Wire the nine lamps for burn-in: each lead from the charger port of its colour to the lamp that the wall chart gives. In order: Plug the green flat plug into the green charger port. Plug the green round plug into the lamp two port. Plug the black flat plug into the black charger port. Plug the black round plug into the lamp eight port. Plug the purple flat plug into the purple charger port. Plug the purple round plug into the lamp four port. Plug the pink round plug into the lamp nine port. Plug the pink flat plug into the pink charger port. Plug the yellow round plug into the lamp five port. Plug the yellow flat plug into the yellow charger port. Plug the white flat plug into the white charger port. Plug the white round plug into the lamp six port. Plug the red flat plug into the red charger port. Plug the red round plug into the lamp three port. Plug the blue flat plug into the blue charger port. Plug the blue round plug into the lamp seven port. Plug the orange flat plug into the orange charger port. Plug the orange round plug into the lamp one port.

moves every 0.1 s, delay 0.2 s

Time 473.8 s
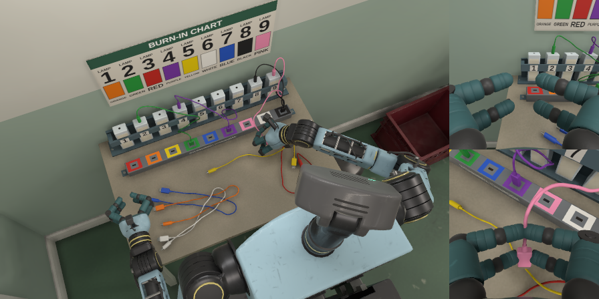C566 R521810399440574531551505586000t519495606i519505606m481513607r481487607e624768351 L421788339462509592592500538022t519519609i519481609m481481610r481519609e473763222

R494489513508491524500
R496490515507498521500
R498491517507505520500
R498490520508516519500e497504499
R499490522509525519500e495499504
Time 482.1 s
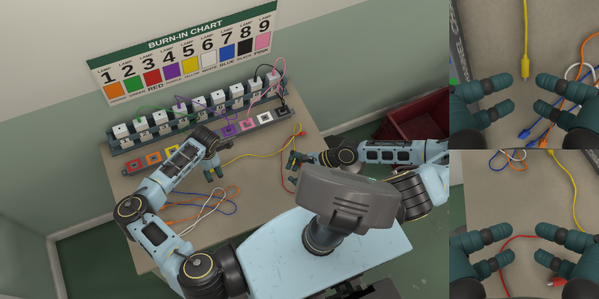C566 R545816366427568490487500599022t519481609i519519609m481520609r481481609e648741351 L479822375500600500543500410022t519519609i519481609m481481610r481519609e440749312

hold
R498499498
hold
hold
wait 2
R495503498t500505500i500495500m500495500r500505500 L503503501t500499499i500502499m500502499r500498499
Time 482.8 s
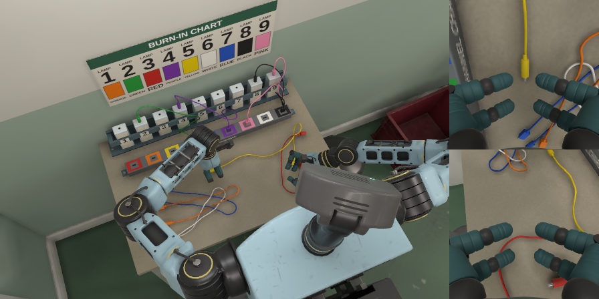C566 R545816366427568490487500599022t519481609i519519609m481520609r481481609e648741351 L479822375500600500543500410022t519519609i519481609m481481610r481519609e440749312

R489508497 L507508502t500497498i500505497m500505497r500495498
R483514497t500505500i500495500m500495500r500505500 L512515504500499500500t500499499i500502499m500502499r500498499
R480519496t500505500i500495500m500495500r500505500 L515520505t500497499i500504498m500505498r500496498
R481522496t500505500i500495500m500495500r500505500 L514524505t500500501i500501500m500501500r500499500
R485523497t500505500i500495500m500495500r500505500 L512525504t500498500i500504499m500504499r500496499
R490521498t500505500i500495500m500495500r500505500 L508522502t500500501i500499502m500498502r500502502
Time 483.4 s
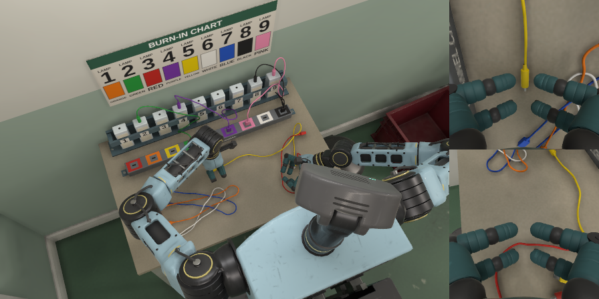C566 R540820366427568490487500599011t519487609i519514609m481514609r481487609e645746351 L482826377500600500543500410017t519517608i519484608m481484608r481516608e443751314

R495518498t500505500i500495500m500495500r500505500 L504518500i500498502
R498514498t500504500i500495500m500495500r500505500 L501512499
R499510499t500502499i500498499m500498499r500503499 L500508499
Rt500507494i500490492m500490492r500510492
R500504500t500512489i500483483m500483484r500517484 Lt500501501
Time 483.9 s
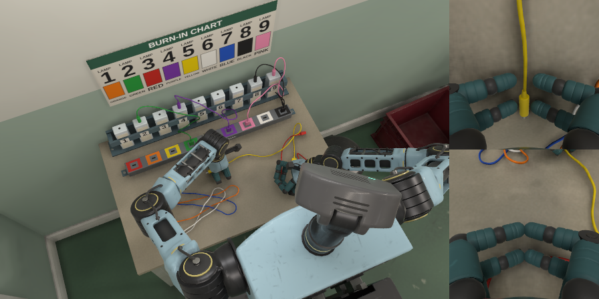C566 R536828365427568490487500599000t519494610i519507609m481507609r481493609e640754351 L485834378500600500544500410015t519516608i519485608m481485608r481516609e448755315

Rt500515486i500479477m500479478r500521478
Ri500480479m500481480r500520480 Li500498502m500498502
Rt500513488m500481480 Lt500501502r500502502
hold
Lt500496501i500504501m500504501r500496501
hold
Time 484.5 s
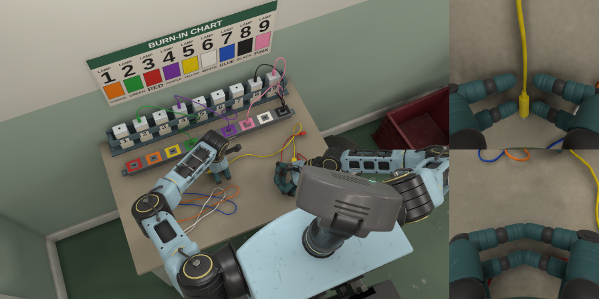C566 R536829365428568491487500599000t519496607i519505608m481505607r481495607e640754351 L486834378500600501544500410015t519516608i519484608m481484608r481516608e449755316

Lt500496501
Lt500496501i500504501m500504501r500496501
Lt500496501i500504501m500499501r500501501
Lt500496501i500504501
Lt500496501i500504501
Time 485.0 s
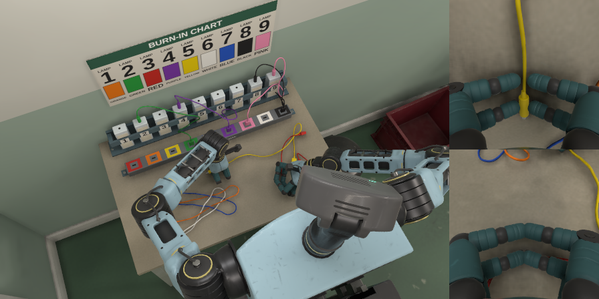C566 R536829365428568491487500599000t519496607i519505608m481505607r481495607e640754351 L486834378500600500543500410005t519510608i519489608m481488608r481512608e449755316

Lt500496501i500504501
Lt500496501i500504501
Lt500499500i500502499m500502500r500498500
Lt500497498i500505497m500506498r500494498
Lt500495496i500508494m500509495r500491495
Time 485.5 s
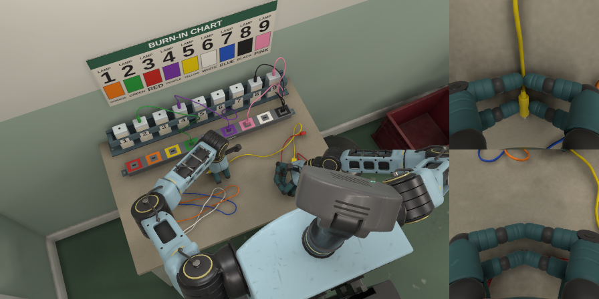C566 R536829365428568491487500599000t519496607i519505608m481505607r481495607e640754351 L486834378501600501543501410000t519506609i519492609m481487608r481513608e449755315

L500503499
L500498499i500508495
L500492499
R501502501 L500484500
L500482500
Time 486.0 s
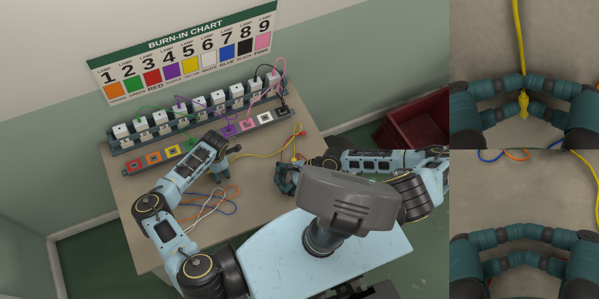C566 R536829365428568490487501599000t519496607i519505608m481505607r481495607e640754351 L486834378500600500544500410000t519506608i519493608m481489608r481511607e449755315

hold
L500494500
hold
hold
hold
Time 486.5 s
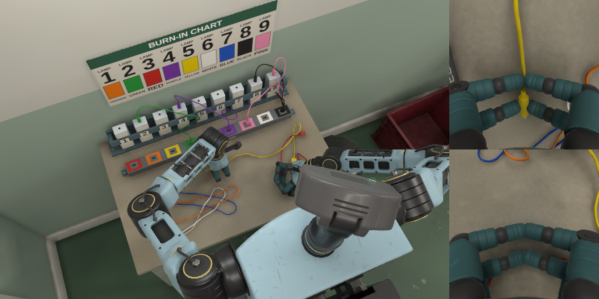C566 R536829365428568490487501599000t519496607i519505608m481505607r481495607e640754351 L485829378500600500544500410000t519506608i519493608m481489608r481511608e447753315

hold
hold
hold
L500501500
hold
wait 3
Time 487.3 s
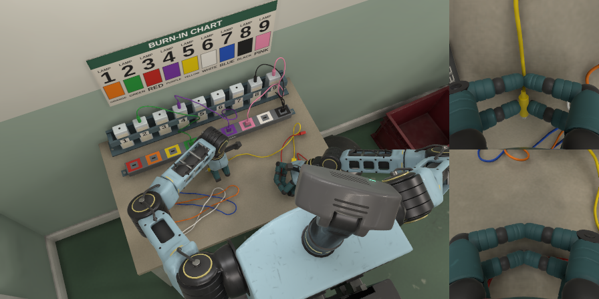C566 R536829365428568490487501599000t519496607i519505608m481505607r481495607e640754351 L485829378500600500544500410000t519506608i519493608m481489608r481511608e447753315

L500491499
L500481498e492490500
L498463496501500497500
L497448494502500494500
L494434490503500491500
L491426486505501488500
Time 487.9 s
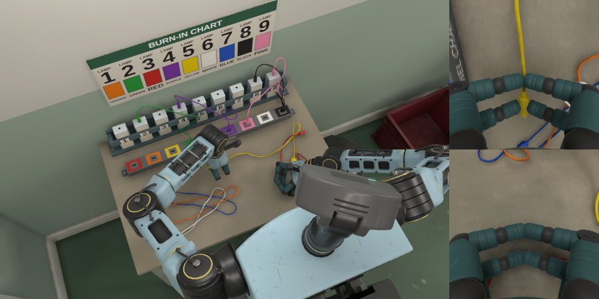C566 R536829365428568490487501599000t519496607i519505608m481505607r481495607e640754351 L485822377502600501544500410000t519506608i519493608m481489608r481511608e445751315

L489423482505501486500
L488422480506501484500e464474466
L488422479506501483500
L489422479507500481500
L489422478508500480500
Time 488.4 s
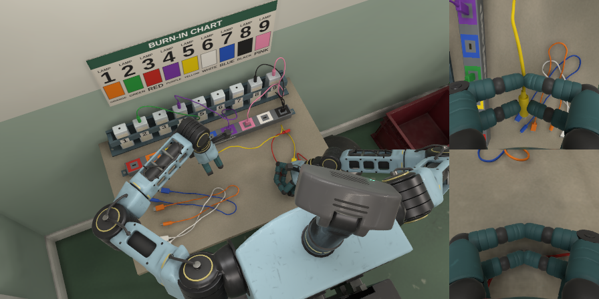C566 R536829365428568490487501599000t519496607i519505608m481505607r481495607e640754351 L482792371519598509543500410000t519506608i519493608m481489608r481511608e430742304

L490422478508499479500
L491423478509498479500
L492423480510498478500
L493423481511497477500e488477456
L494423481511497476500
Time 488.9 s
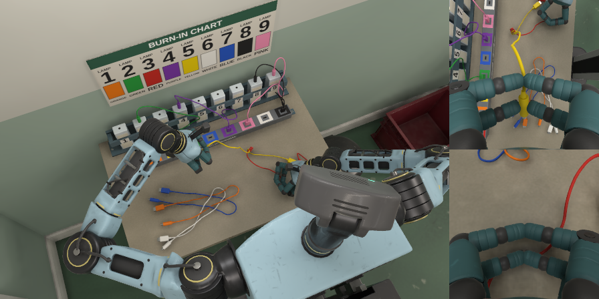C566 R536829365428568490487501599000t519496607i519505608m481505607r481495607e640754351 L478760363544587522544500410000t519506608i519493608m481489608r481511608e420733287

L494423482512496476500
L496423484512496476500
L497425487512496478500
L498428489512497479500
L498434492511497482500
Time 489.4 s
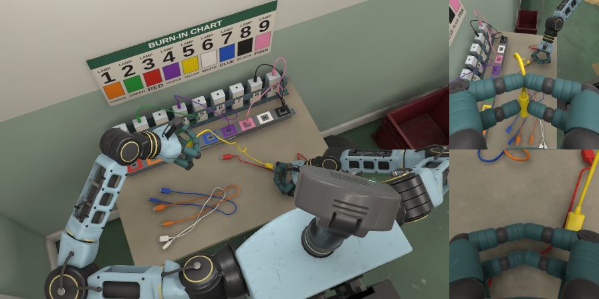C566 R536829365428568490487501599000t519496607i519505608m481505607r481495607e640754351 L476729356567564538549500413000t519505608i519493608m481489608r481511608e416724270

L499441494509498485500
L499451496507498488500
L500460498506499491500
L501470499504499493500
L501479500503499495500
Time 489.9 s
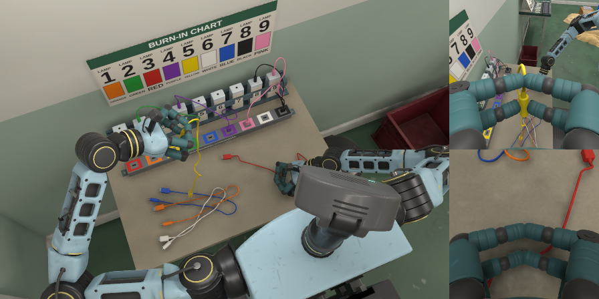C566 R536829365428568490487500599000t519496607i519505608m481505607r481495607e640754351 L475704353577543548553500415000t519505608i519493608m481489608r481511608e416720264

L501488500
hold
hold
hold
hold
